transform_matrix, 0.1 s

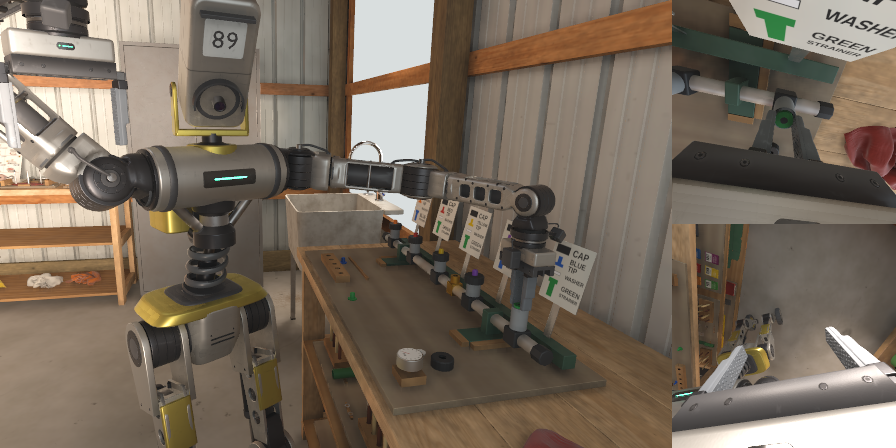R 256 -312 467, 0 0 -100, 0 -100 0, 110. L 558 398 142, 0 0 -100, 86 -51 0, 24. Base. Camera 907 -462 499, -70 67 -23, 69 73 2
right matrix: 1.000 0.001 -0.002 0.256 0.001 -1.000 0.002 -0.312 -0.002 -0.002 -1.000 0.467; gripper: 0.110
left matrix: 0.507 0.862 0.002 0.558 0.862 -0.507 0.003 0.398 0.004 0.000 -1.000 0.142; gripper: 0.024
base: 0.000 0.000 0.000

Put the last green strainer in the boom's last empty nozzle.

left matrix: 0.507 0.862 0.000 0.558 0.862 -0.507 0.004 0.398 0.004 -0.002 -1.000 0.141; gripper: 0.036
